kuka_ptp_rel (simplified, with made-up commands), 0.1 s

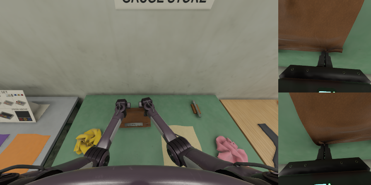R joints 24 -8 -23 54 11 -55 12, 618 -52 896, 41 2 -91, -4 100 0, 2. L joints 16 -7 -10 63 16 -56 -3, 606 128 896, 41 1 -91, -3 100 -1, 2. Torso joints 944. Base. Head 0 49. Camera 132 -1 1653, 66 0 -75, 0 -100 0

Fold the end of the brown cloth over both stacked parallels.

R: PTP_REL {A1 -1.09, A2 0.39, A3 -0.50, A4 2.65, A5 0.52, A6 -1.05, A7 -0.24}
R: GRIP(0.0)
L: PTP_REL {A1 -0.86, A2 0.15, A3 -0.77, A4 2.12, A5 0.71, A6 -0.82, A7 -0.28}
L: GRIP(1.2)
